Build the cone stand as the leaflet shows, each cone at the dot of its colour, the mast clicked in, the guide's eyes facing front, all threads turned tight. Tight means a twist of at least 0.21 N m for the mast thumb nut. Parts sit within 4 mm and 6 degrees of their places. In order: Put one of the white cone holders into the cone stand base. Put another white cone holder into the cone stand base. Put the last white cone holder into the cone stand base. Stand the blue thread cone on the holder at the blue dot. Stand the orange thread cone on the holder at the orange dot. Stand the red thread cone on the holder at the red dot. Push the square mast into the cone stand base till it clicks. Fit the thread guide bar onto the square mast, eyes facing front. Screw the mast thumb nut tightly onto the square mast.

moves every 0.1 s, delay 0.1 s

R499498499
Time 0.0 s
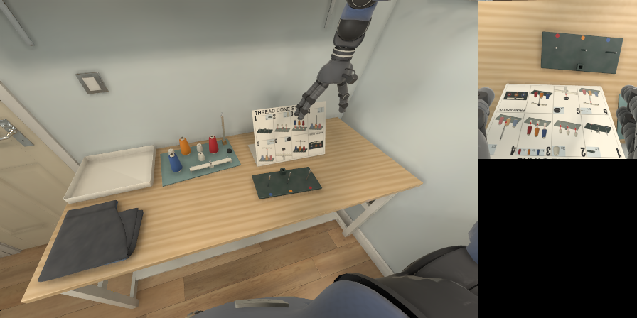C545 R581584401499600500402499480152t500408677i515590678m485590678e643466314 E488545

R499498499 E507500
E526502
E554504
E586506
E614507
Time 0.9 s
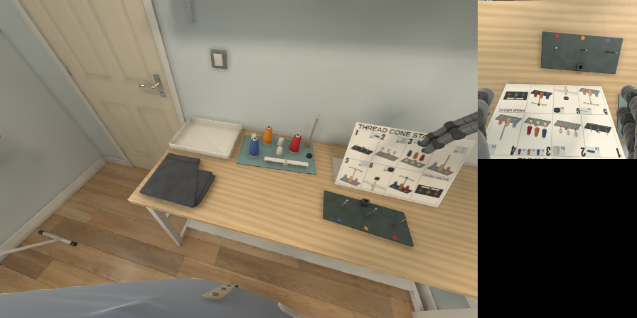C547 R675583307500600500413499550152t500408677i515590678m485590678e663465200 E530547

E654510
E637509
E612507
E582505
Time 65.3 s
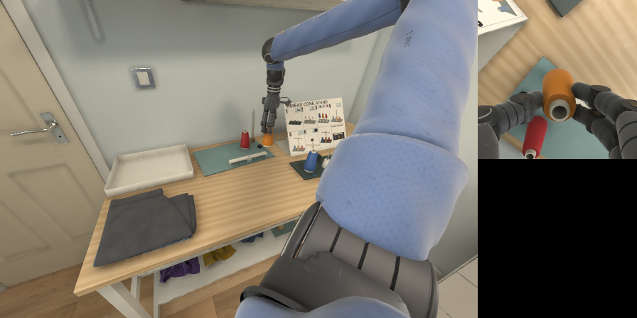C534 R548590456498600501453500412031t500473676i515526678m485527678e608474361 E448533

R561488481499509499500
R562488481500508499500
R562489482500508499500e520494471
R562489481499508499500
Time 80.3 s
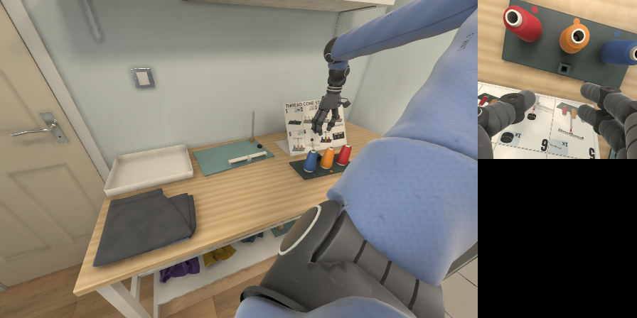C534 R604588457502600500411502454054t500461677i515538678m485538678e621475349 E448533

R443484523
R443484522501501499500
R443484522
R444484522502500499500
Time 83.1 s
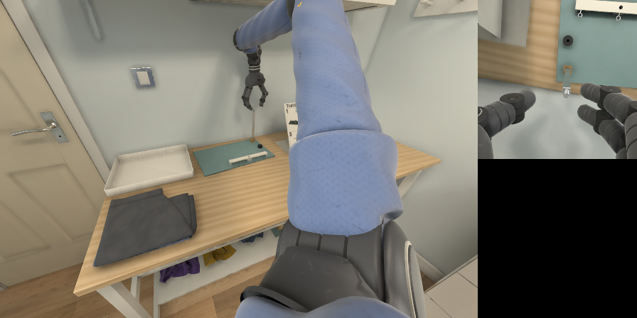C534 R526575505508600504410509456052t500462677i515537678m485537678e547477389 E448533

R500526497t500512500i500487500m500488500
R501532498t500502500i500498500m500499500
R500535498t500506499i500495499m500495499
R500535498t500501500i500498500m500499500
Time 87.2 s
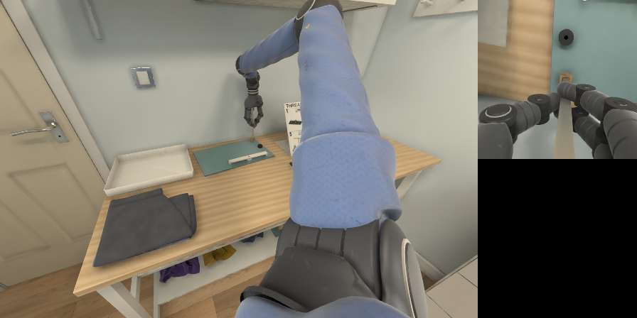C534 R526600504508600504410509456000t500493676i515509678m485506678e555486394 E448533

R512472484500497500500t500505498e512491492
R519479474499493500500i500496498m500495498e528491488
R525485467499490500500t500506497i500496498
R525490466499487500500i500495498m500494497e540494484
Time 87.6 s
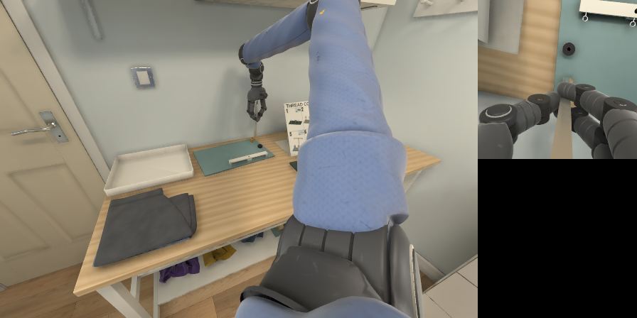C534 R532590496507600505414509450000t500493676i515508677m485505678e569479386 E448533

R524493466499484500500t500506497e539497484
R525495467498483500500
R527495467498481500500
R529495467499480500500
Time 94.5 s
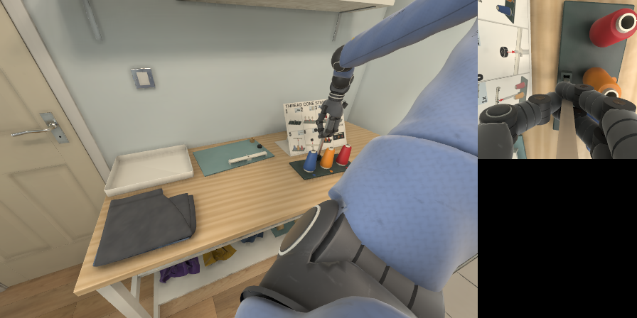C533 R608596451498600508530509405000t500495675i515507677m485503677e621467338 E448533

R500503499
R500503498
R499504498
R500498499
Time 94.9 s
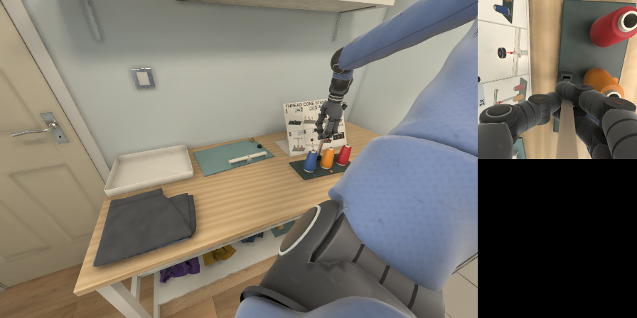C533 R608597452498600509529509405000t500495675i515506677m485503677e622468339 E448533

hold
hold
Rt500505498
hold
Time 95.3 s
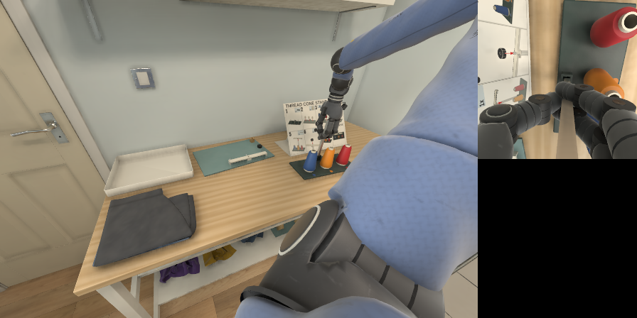C534 R608597451498600508529509405000t500495675i515507677m485503677e621468338 E448533

hold
R499495499t500505498
R499493499
R500494499
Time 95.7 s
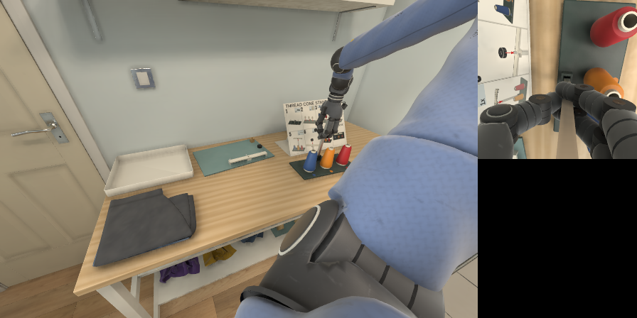C534 R608596451498600509529509405000t500495675i515507677m485504678e621467338 E448533

Rt500505498
hold
R500498498
hold
R500498499
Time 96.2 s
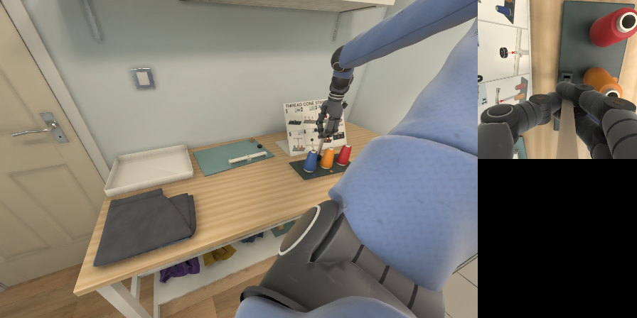C534 R608595451498600508529509405000t500495675i515507677m485504678e621467338 E448533

R500500499
R500502499
R500503499
R499504499
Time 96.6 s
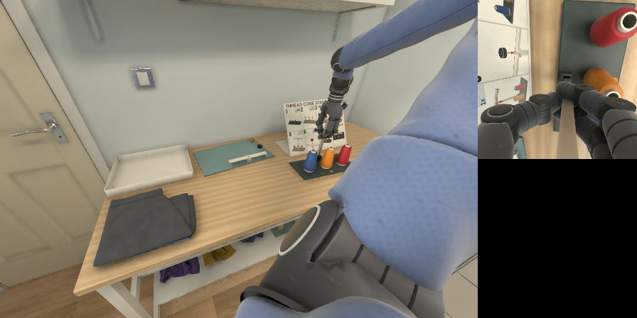C534 R608597451498600508529509405000t500495675i515507677m485504678e622468338 E448533

R499504499
R500498499
hold
hold
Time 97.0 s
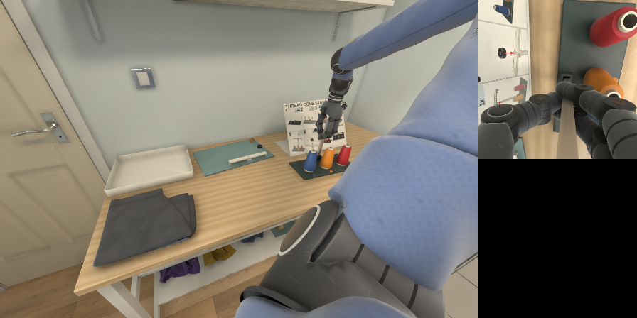C533 R608597452498600508529509405000t500495675i515507677m485504678e621468339 E448533

hold
hold
hold
R499495499
R499492499
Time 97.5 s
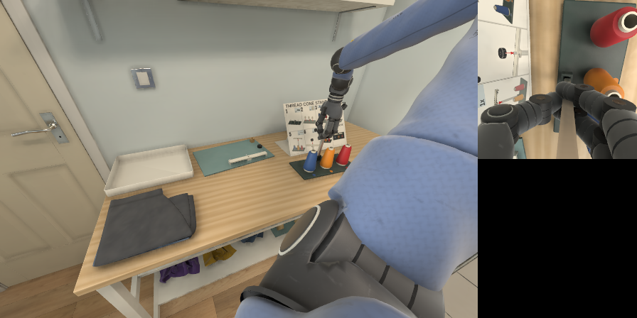C534 R608596452498600508529509405000t500495675i515507677m485504678e621467338 E448533

R500493498
hold
hold
hold
hold
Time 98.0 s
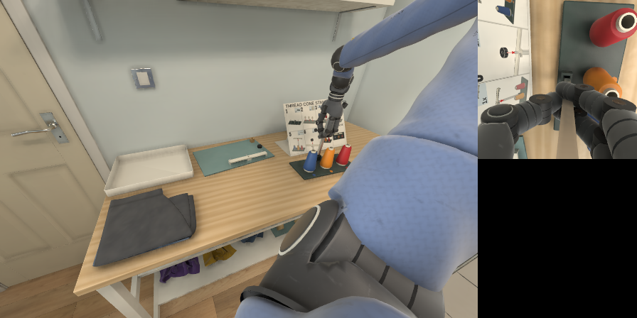C534 R608595451498600508529509405000t500495675i515507677m485504678e621467338 E448533

hold
R500499499501500499500
R500500500
R500502499
R500503499
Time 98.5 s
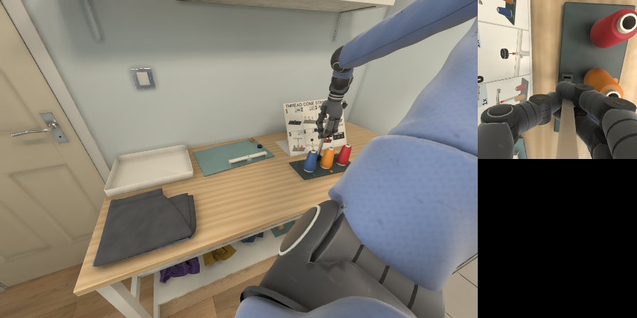C533 R608596452499600509529509405000t500495675i515507677m485504678e621467338 E448533

R500504499
R500504499
R499504498
R499504498
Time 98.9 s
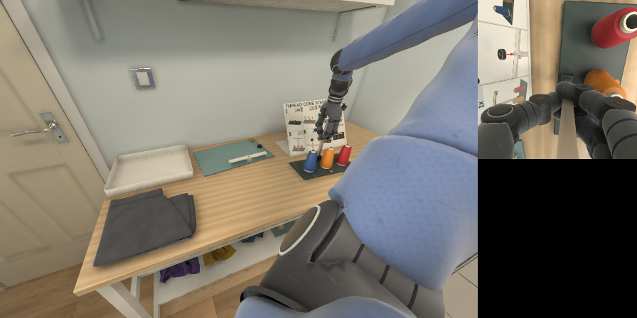C534 R608598452499600509529509405000t500495675i515507677m485504678e622468339 E448533

hold
hold
hold
R500504499501500500500
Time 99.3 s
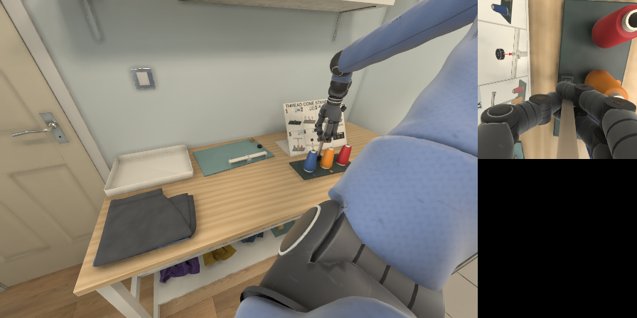C534 R608599452499600509529509405000t500495675i515507677m485504678e622468339 E448533

R500509499502500500500
R500510498
R500508498t500505498
R500507499
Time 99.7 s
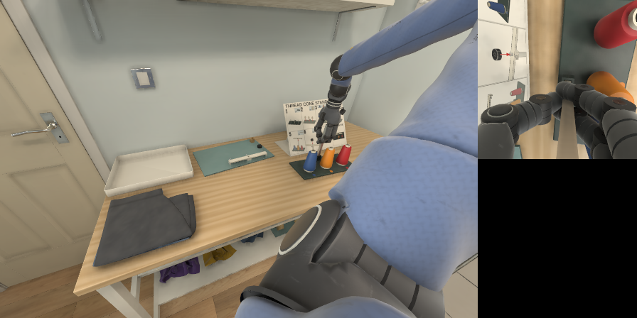C534 R608604452499599511529511405000t500496675i515507677m485504678e624471339 E448533

R500506499
R500508499
R500509499
R499509498
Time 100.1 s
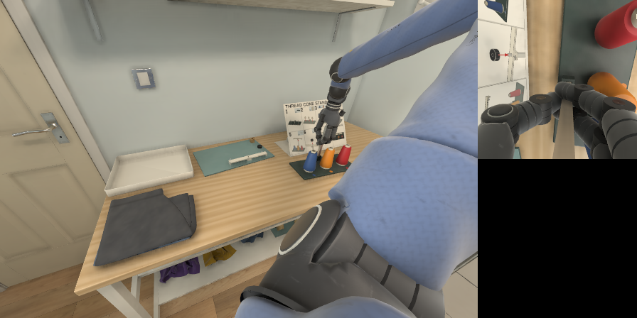C533 R609605452499599511529511405000t500495676i515506677m485504678e624471341 E448533

R499508498
R499504498
R499500498
R499496498
R499493498i500497499
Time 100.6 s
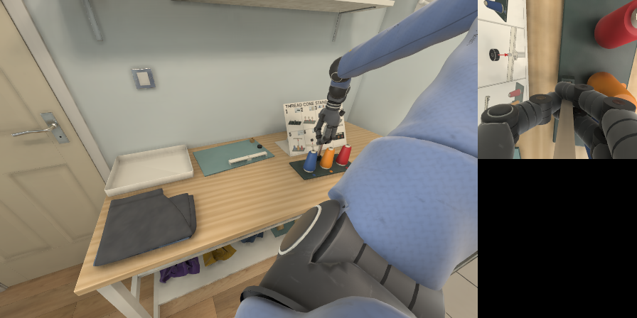C533 R609604452499599511529510405000t500495676i515506677m485504678e624471340 E448533

R499493498m500495498
hold
R500495498
hold
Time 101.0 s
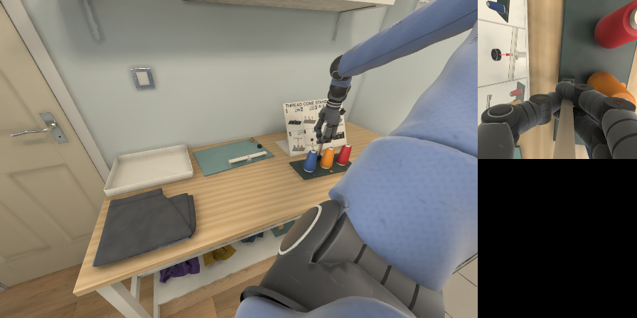C534 R608603452499599511529511405000t500495676i515507677m485504678e624470339 E448533

hold
Rt500497499i500504500m500503499
R499496498t500481501i500515501m500513500
Rt500474501i500523501m500530501
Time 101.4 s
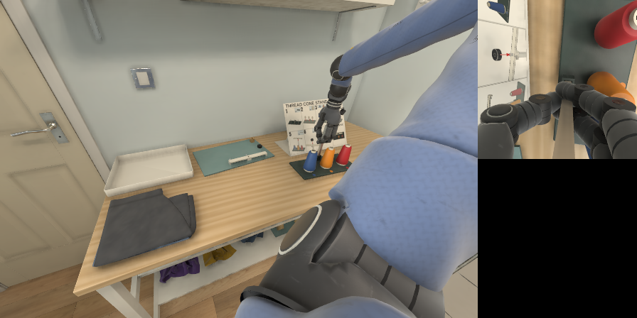C534 R608603452499599511529511405000t500491675i515509677m485506677e624470339 E448533

R500496498t500476501i500521501m500528501
Rt500484500i500523500m500524499
R500498499i500515500m500511499
R500497499i500506500m500503500
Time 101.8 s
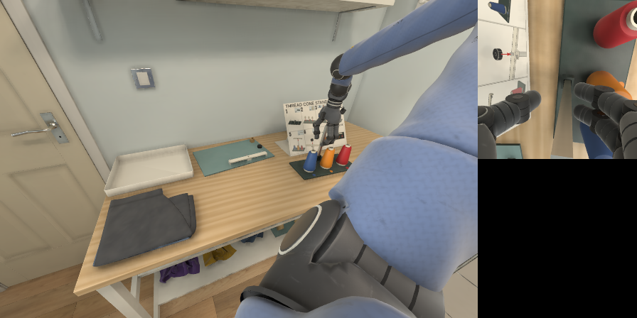C533 R608602452499599511529511405048t500465676i515536678m485536677e624470339 E448533

R500495499i500499501m500499501
R500486499
R500475499i500498500
R500459499m500499500
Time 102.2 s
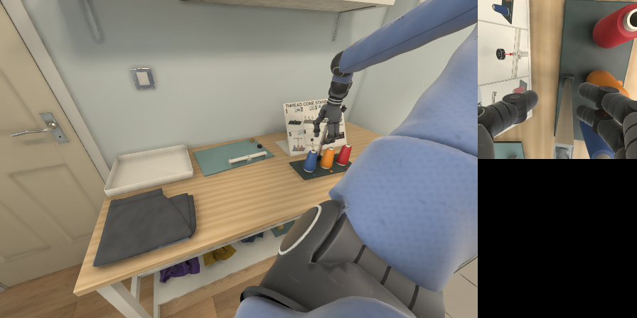C534 R608597451499599511529511405048t500464676i515535678m485535678e622467337 E448533

R500447499
R499448498e491487492
R497457497e503499495
R492470495e511508497
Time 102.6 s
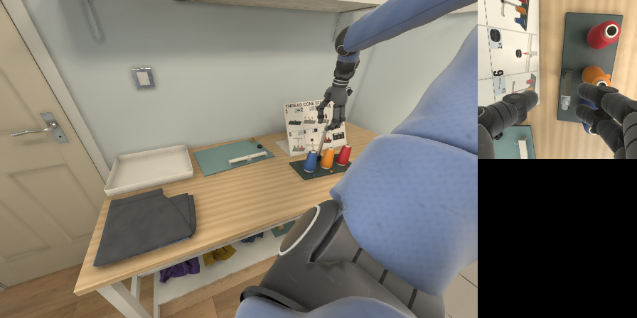C533 R608575451499599512529511405048t500464676i515535678m485535678e620461331 E448533

R484484492499499501500e515514501
R472499492e518524510
R461510495498499500500e511523519
R450521499498498499500e499518529
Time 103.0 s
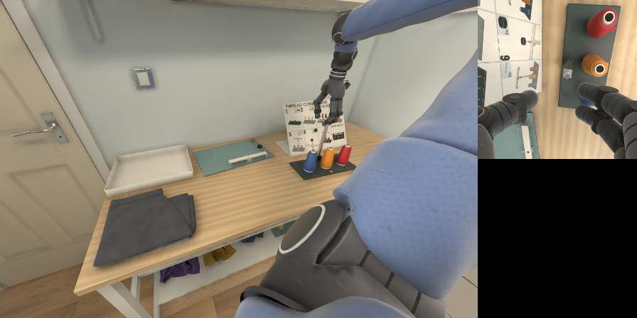C533 R597574449498599511530511405048t500464676i515535678m485535678e626468332 E448533

R444527502498497499500
R443530503497497499500
R444531503497497500500
R444532503498497500500
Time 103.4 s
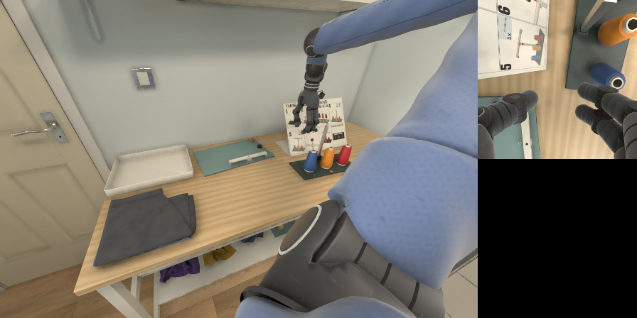C534 R573587450500600507534506406048t500464676i515535678m485535678e621473347 E448533

R445532503498497501500
R446531503498497501500
R446531503498497501500
R447531503498498500500
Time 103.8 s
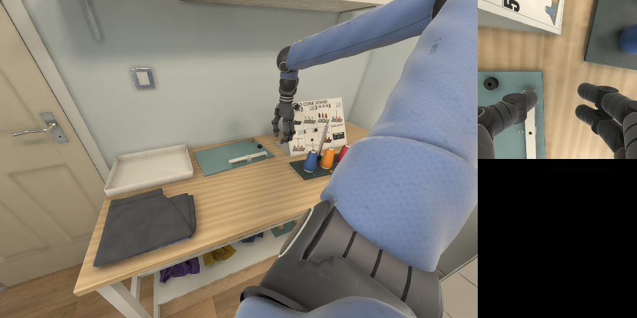C534 R549602451500600503538503408048t500464676i515535678m485535678e612481364 E448533

R449530503498498500500
R452528502499498501500
R454526502e482532534
R462521502500499501500e485530529
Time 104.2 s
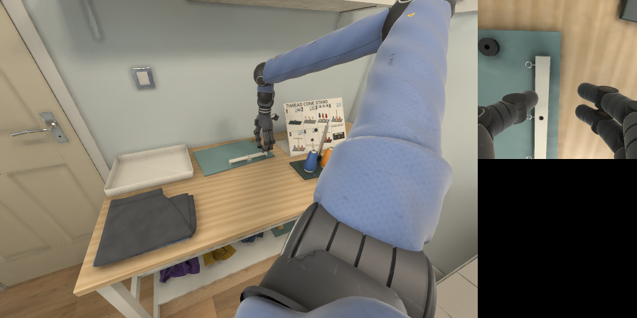C534 R528615453500600500541500409048t500464676i515535678m485535678e602491379 E448533

R472516501e483516520
R483508500
R493501499
hold
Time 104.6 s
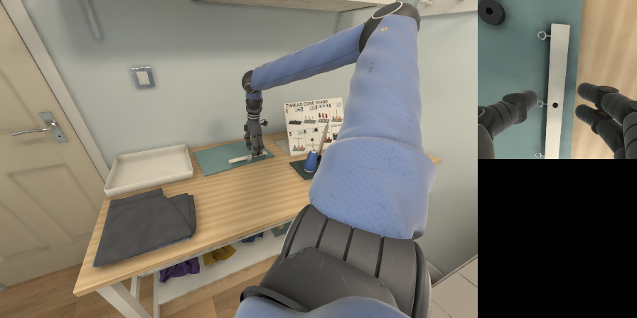C534 R520620453500600500541500409048t500464676i515535678m485535678e597494384 E448533

hold
R500500499t500501500m500499500
R500503499t500505500i500495500m500495500
R500507499
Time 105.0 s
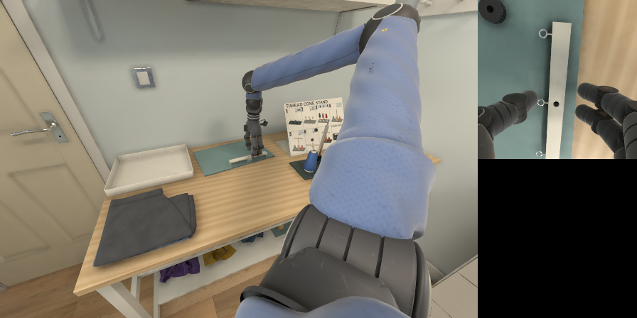C534 R520621454500600500541500409046t500466676i515534678m485534678e597495384 E448533

R500511499t500505500m500495500
R500514499t500501500i500499500m500499500
R501512499t500504499i500497499m500496499
R501508499t500501500i500499500m500499500
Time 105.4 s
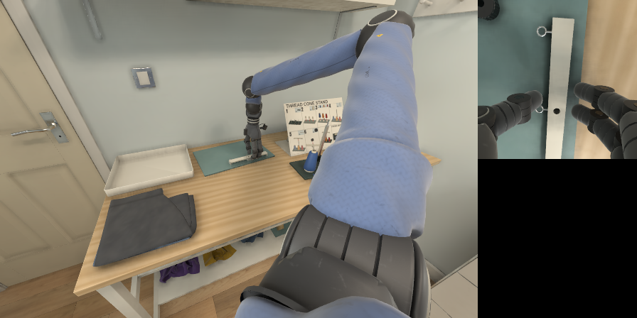C534 R520627454500600500541500409037t500470676i515530678m485529678e597498386 E448533

Rt500504499i500497499m500497499
Rt500499501i500499501m500500501
hold
hold
Rt500504500i500496500m500496500
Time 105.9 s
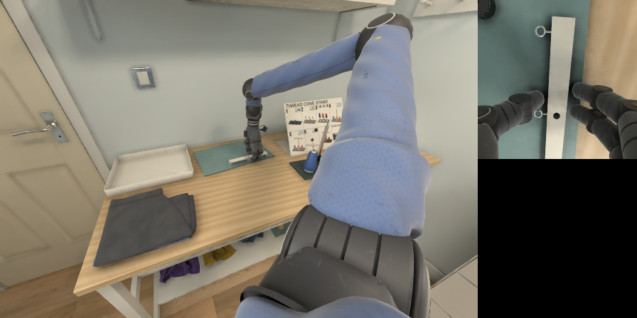C534 R520628454500600500541500409035t500471677i515528678m485528679e597498386 E448533

Rt500505500i500495500m500494500
Rt500505500i500495500m500494500
Rt500505500i500495500m500494500
Rt500505500i500495500m500494500
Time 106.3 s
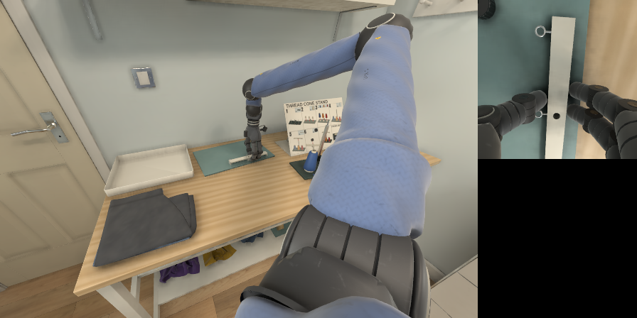C534 R520628454500600500541500409024t500476677i515523678m485522679e597498386 E448533

Rt500505500i500495500m500494500
Rt500504499i500497499m500496499
Rt500512495i500492497m500490496
Rt500519491i500486494m500485493
Rt500521490i500484493m500483492
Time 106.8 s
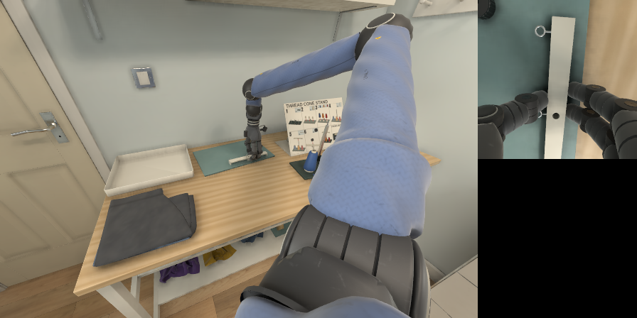C534 R520628454500600500541500409019t500479676i515520678m485520678e597498386 E448533

R500497498t500521491i500483494m500482493
R501488498
R505477498501501500500
R515465496501506500500i500483494
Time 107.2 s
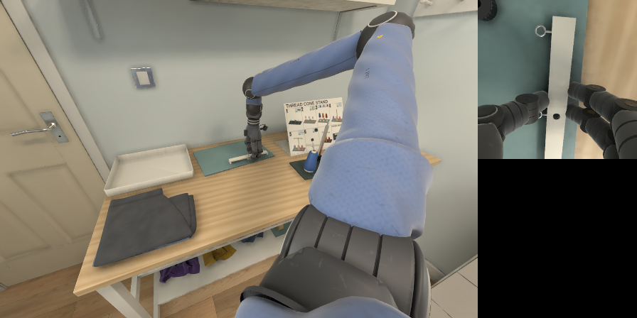C534 R521624453500600500541501409018t500479676i515520678m485520678e598496384 E448533

R525460494500513500500
R532461494500523500500
R534467494500531500500e519487479
R533471494499535500500e513481478
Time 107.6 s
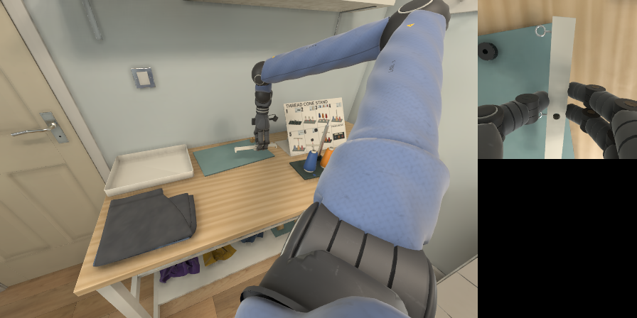C534 R533609452499600501510501401018t500479676i515520678m485520678e608491374 E448533

R530473494499536500500e512487481
R528476494500536500500e510487482
R528478495500535500500e506483482
R527478495500535499500e508490485
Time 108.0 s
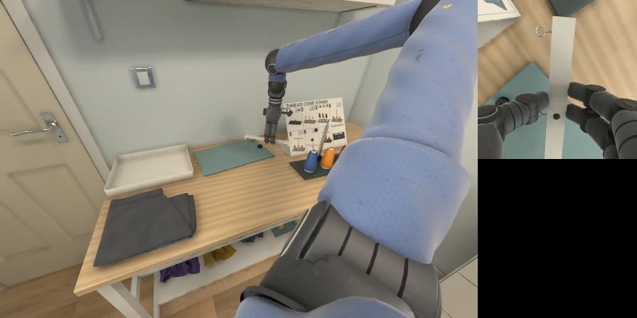C534 R546599450499600501458501409018t500479676i515520678m485520678e613483364 E448533

R525479495500535500500e506490485
R525480495499535500500e503486484
R525479495499535500500e505491486
R523481495500535500500e504491487
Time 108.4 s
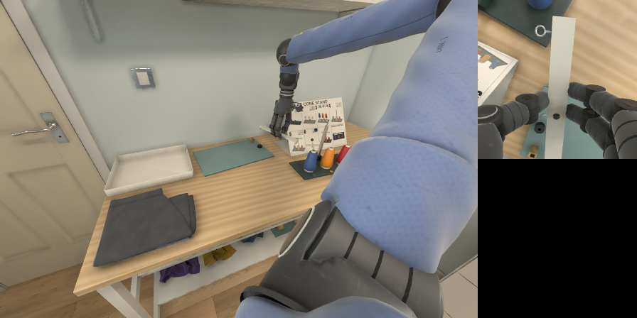C534 R557591448499600501418500443018t500479676i515520678m485520678e617478356 E448533

R524481496500536500500e501487485
R523480496500535500500e504492488
R524481496500535500500e507498490
R524482497500535500500e500491489
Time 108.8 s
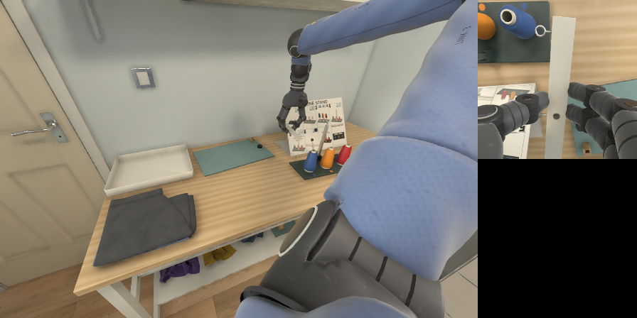C533 R567583447499600502400499493018t500479676i515520678m485520678e620474349 E448533

R524483499500535500500e499491491
R524481500500535500500e504498494
R525483500499535500500e501496494
R526483500500535500500e496491493
